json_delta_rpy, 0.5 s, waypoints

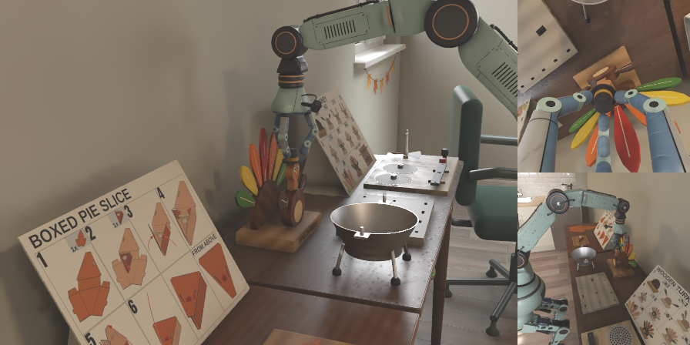R 570 26 222, 0 1 -100, 87 49 1, 38, tips 0 -27 146, 23 13 146, -23 13 146. Base. Camera 101 1275 560, 39 -88 -28, -92 -40 -3

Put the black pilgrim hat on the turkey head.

{"arm": {"position": {"x": -0.7, "y": -0.5, "z": 73.1}, "grip": 0.45, "thumb": {"thumb_x": 0.0, "thumb_y": -12.3, "thumb_z": 0.0}, "index": {"index_x": 11.3, "index_y": 6.4, "index_z": 0.0}, "middle": {"middle_x": -10.8, "middle_y": 6.4, "middle_z": 0.0}}}
